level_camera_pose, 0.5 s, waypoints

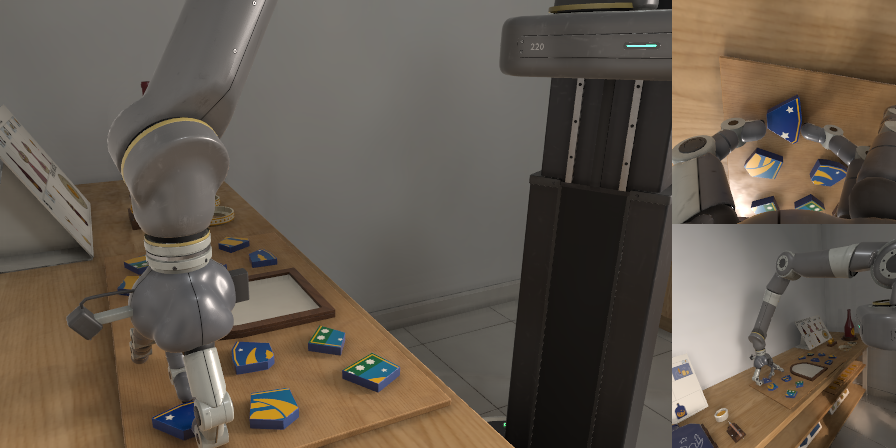R -152 367 483, -1 100 2, -50 -3 86, 43, tips 0 -34 158, 30 125 157, 0 32 160, -30 124 158. Camera 387, 0 31 95, 100 1 0
R462592371499600502450497586043t500500500i500500500m500500500r500500500

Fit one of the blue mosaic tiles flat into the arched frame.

R462592371499600502450497586022t500505499i500497503m500493498r500499500
